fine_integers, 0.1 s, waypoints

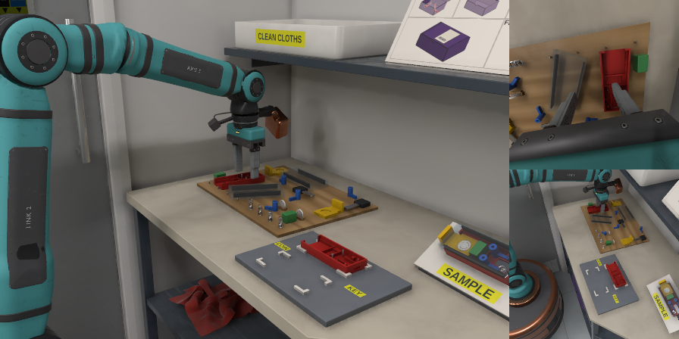R 674 116 57, 0 -1 -100, -1 100 -1, 64. Camera -48 -973 482, 54 78 -31, 82 -57 -2
67448,11579,5674,106,-31396,103,6412

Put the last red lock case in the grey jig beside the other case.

68323,15514,5204,-1932,-31353,-13,6412
